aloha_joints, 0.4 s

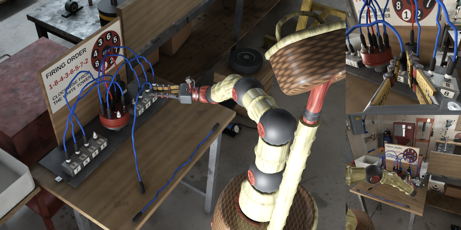R joints 57 3 89 46 105 69 40, 603 -417 150, 98 14 -11, 14 -99 2, 16. Torso joints 172. Base. Camera 52 937 1440, 23 -67 -70, -95 -32 0
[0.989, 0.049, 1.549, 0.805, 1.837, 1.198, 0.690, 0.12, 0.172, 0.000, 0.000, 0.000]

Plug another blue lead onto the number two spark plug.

[0.859, 0.199, 1.484, 0.708, 1.990, 1.120, 0.672, 0.00, 0.172, 0.000, 0.000, 0.000]
